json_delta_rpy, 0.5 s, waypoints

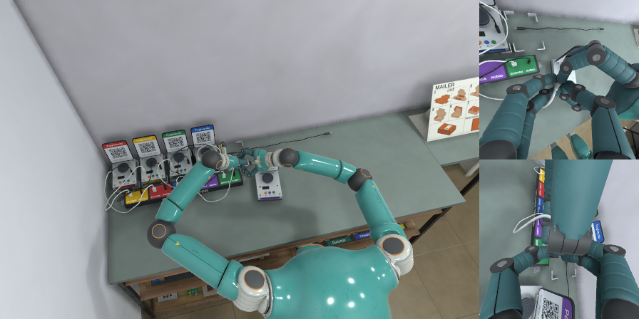R 596 149 245, 46 70 -55, 76 1 65, 7, tips 0 -14 129, 12 10 131, -12 10 131. L 582 157 256, 38 -49 -79, -29 -87 40, 6, tips 0 15 146, 12 -11 147, -12 -4 147. Base. Camera -212 320 1388, 58 -12 -80, -22 -98 -1

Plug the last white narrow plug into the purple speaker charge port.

{"right": {"position": {"x": 0.0, "y": 0.2, "z": -0.1}, "grip": 0.00, "thumb": {"thumb_x": 0.0, "thumb_y": 6.0, "thumb_z": -4.4}, "index": {"index_x": 0.0, "index_y": -3.7, "index_z": -1.6}, "middle": {"middle_x": 0.0, "middle_y": -3.4, "middle_z": -1.3}}, "left": {"position": {"x": 0.0, "y": -0.2, "z": 0.3}, "grip": 0.00, "thumb": {"thumb_x": 0.0, "thumb_y": -10.2, "thumb_z": -3.4}, "index": {"index_x": 0.0, "index_y": 9.0, "index_z": -3.3}, "middle": {"middle_x": 0.0, "middle_y": 6.8, "middle_z": -3.4}}, "base": {"forward": 0.0, "left": -0.2, "turn_left": 0.0}}
